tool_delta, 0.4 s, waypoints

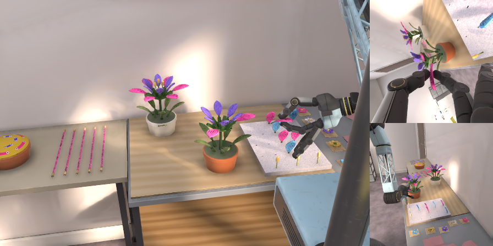R 322 639 1078, -89 37 26, 24 87 -43, 3, tips 0 -15 176, 30 118 163, 0 11 178, -30 120 161. Camera 864, -2 51 86, 100 3 0

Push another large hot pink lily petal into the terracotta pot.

R404484583510506481497t500501499i500504496m500498499r500500500
